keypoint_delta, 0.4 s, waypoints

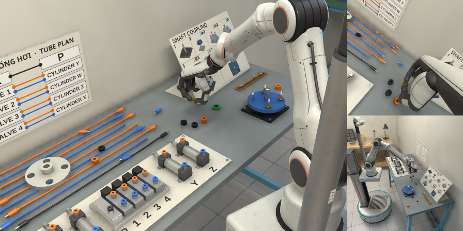R 43 783 1248, -1 100 0, -76 -1 65, 5, tips 25 48 155, 25 84 156, 9 64 89, -15 61 79, -31 59 72. Base. Camera 880, -2 56 83, 100 4 0

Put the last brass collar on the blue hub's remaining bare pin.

R640504538496499502509499500t501509496i502492496m500500500r500501500l501500500 B500500500
